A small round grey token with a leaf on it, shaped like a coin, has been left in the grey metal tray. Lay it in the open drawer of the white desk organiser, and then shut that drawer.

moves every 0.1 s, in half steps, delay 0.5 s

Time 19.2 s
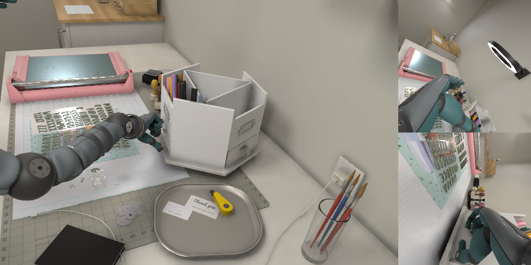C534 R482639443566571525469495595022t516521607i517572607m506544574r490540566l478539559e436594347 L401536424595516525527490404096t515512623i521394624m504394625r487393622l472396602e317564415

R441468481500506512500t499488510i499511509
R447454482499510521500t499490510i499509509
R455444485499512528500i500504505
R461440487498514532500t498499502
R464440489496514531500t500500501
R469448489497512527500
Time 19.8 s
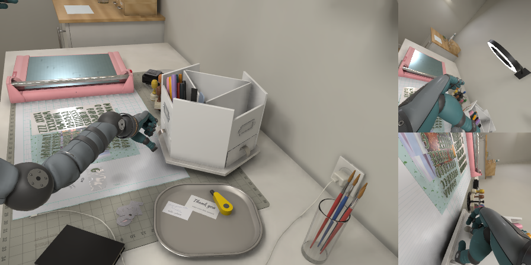C534 R475636440565572525470494595031t516516609i515579611m506544574r490540566l478539559e435598341 L401536424595516525527490404096t515512623i521394624m504394625r487393622l472396602e317564416

R472458491497510522500t501500500
R481470492499506516500
R486480496500504512500
R492488497
hold
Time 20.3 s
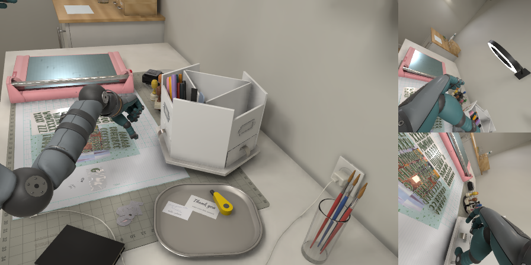C534 R463622436546587516484490598041t515508618i515586618m506544574r490540566l478539559e437596341 L401536424595516525527490404096t515512623i521394624m504394625r487393622l472396602e316564416

hold
hold
hold
R498500499
R500500500
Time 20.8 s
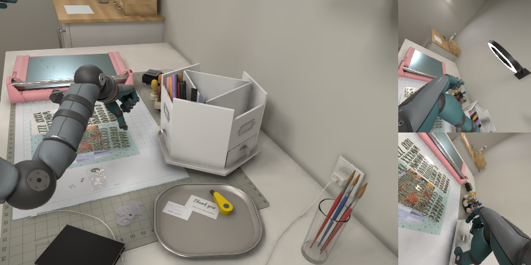C534 R459616435536592514490489599041t515508618i515586618m506544574r490540566l478539559e438594343 L401536424595516525527490404096t515512623i521394624m504394625r487393622l472396602e317564415

R500500500
hold
hold
hold
hold
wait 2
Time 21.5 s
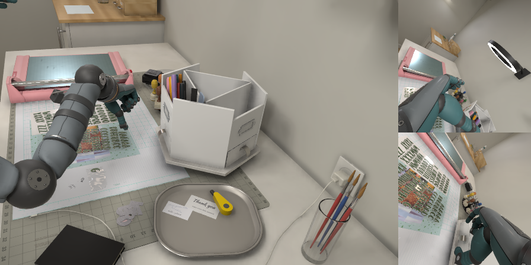C534 R459616435536592514490489599041t515508618i515586618m506544574r490540566l478539559e437594343 L401536424595516525527490404096t515512623i521394624m504394625r487393622l472396602e317564415

hold
hold
hold
hold
hold
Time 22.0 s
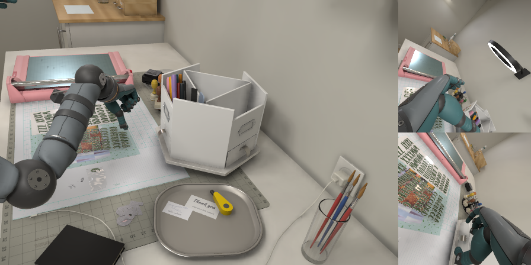C534 R459616435536592514490489599041t515508618i515586618m506544574r490540566l478539559e437594343 L401536424595516525527490404096t515512623i521394624m504394625r487393622l472396602e317564415

hold
hold
hold
hold
hold
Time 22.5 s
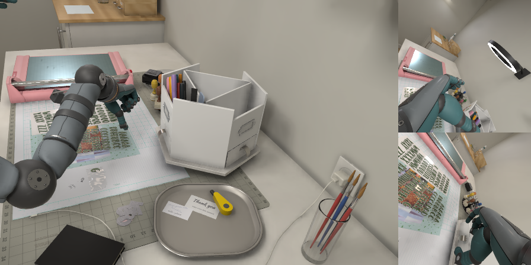C534 R459616435536592514490489599041t515508618i515586618m506544574r490540566l478539559e437594343 L401536424595516525527490404096t515512623i521394624m504394625r487393622l472396602e317564415

done
